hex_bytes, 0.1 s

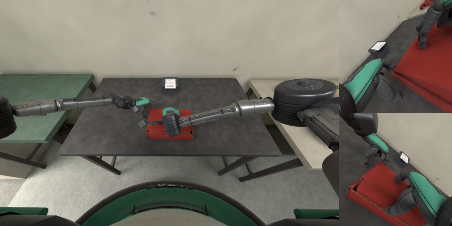R -11 493 326, -1 99 13, -3 -13 99, 83, tips 15 1 124, 24 99 125, 8 100 125, -11 40 66, -22 39 60. L -124 543 431, 20 98 -2, -59 11 -80, 60, tips 15 -9 124, 24 -84 125, 6 -84 125, -10 -40 66, -22 -39 59. Base. Head 1 50. Camera 605, 0 79 62, 100 0 0

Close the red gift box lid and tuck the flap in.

8037D081E8BF8047FF5078008008008008008007F37E9806800800800800800800800800800800800800605800800800800800800800800800800800800800800800800800800800800
